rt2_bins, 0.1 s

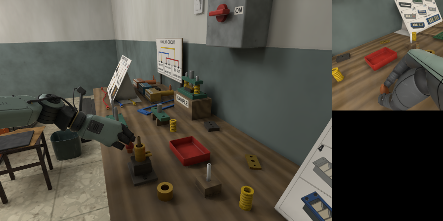R 447 374 62, 40 59 -71, 83 -56 0, 7, tips 20 37 149, 21 73 150, 8 54 76, -13 52 67. Camera 562 -252 396, 4 93 -35, 100 -5 -3

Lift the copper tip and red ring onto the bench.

0 128 127 131 128 128 128 241 128 127 127 128 128 128 128 128 128 128 128 128
